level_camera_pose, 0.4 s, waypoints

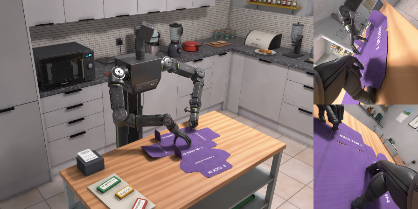R 176 1094 1746, 2 100 0, 100 -2 -8, 81, tips 13 -7 103, 18 89 104, 3 90 105, -10 90 102, -24 88 86. L 272 1101 1943, 15 94 -31, 35 25 90, 32, tips 12 -9 91, 13 -70 91, 5 -37 63, -8 -33 56, -18 -33 50. Base. Camera 1107, 1 42 91, 100 -1 0
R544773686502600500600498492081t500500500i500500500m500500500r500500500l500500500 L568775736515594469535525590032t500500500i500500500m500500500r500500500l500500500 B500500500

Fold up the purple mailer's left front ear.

R543776686497600501600503492071t500497500m501481503r499500500 L565767733514594468535525590032t501500500
